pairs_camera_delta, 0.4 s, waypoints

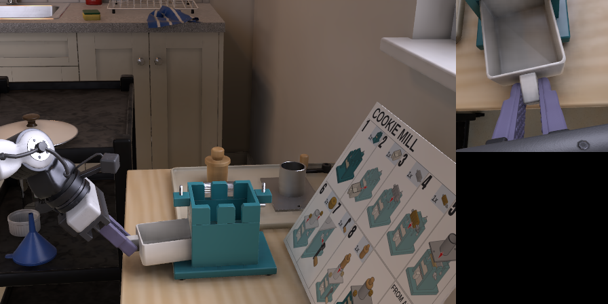R -166 152 1024, 60 66 44, 28 34 -90, 15. Base. Camera 554, 2 -94 -35

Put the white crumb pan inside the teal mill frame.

position x=+31 y=-5 z=+18 rotation rx=+0.0 ry=+6.3 rz=+2.1 grip=-15 | base forward=+0 left=+0 turn_left=+0.0
